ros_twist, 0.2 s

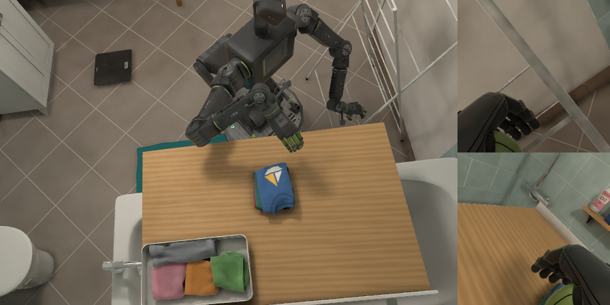R 435 -276 1002, 22 7 -97, 97 -15 21, 80, tips 15 -1 124, 21 94 126, 4 94 125, -12 95 122, -27 95 107. L 456 305 351, 16 19 -97, -60 -77 -24, 48, tips 15 -16 125, 21 -78 126, 4 -78 125, -12 -79 122, -28 -81 109. Base. Camera 758 -744 2248, -34 19 -92, 70 70 -11

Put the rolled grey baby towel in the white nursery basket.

right_twist: {linear: {x: 0.000, y: 0.000, z: 0.000}, angular: {x: 0.00, y: 0.00, z: 0.00}}
right_gripper: {position: 0.080}
right_thumb: {thumb_x: 0.000, thumb_y: 0.000, thumb_z: 0.000}
right_index: {index_x: 0.000, index_y: 0.000, index_z: 0.000}
right_middle: {middle_x: 0.000, middle_y: 0.000, middle_z: 0.000}
right_ring: {ring_x: 0.000, ring_y: 0.000, ring_z: 0.000}
right_little: {little_x: 0.000, little_y: 0.000, little_z: 0.000}
left_twist: {linear: {x: 0.002, y: 0.004, z: -0.006}, angular: {x: 0.00, y: 0.00, z: 0.00}}
left_gripper: {position: 0.040}
left_thumb: {thumb_x: 0.000, thumb_y: -0.010, thumb_z: 0.000}
left_index: {index_x: 0.000, index_y: 0.023, index_z: 0.000}
left_middle: {middle_x: 0.000, middle_y: 0.018, middle_z: 0.000}
left_ring: {ring_x: 0.000, ring_y: 0.023, ring_z: -0.005}
left_little: {little_x: 0.000, little_y: 0.016, little_z: 0.000}
cmd_vel: {linear: {x: 0.000, y: 0.000}, angular: {z: 0.00}}
